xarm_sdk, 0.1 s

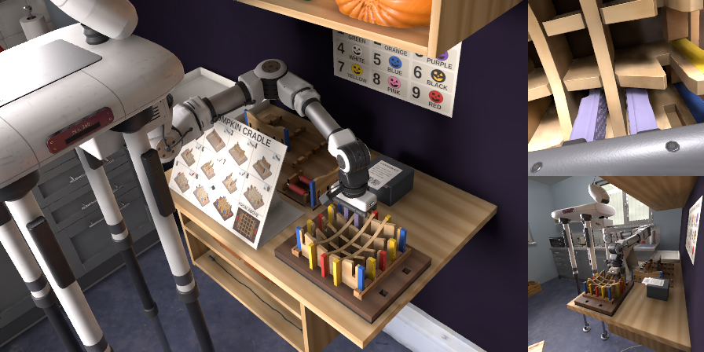R 489 -436 58, 0 0 -100, 6 100 0, 18. Base. Camera -325 -1027 1034, 52 59 -62, 68 -72 -11
arm.set_servo_cartesian([489.1, -436.1, 58.1, 180.0, -0.2, 176.4])
arm.set_gripper_position(140)
base.move(0.0, 0.0, 0.0)

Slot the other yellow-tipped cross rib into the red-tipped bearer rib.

arm.set_servo_cartesian([489.0, -436.1, 57.7, 180.0, -0.1, 176.4])
arm.set_gripper_position(158)
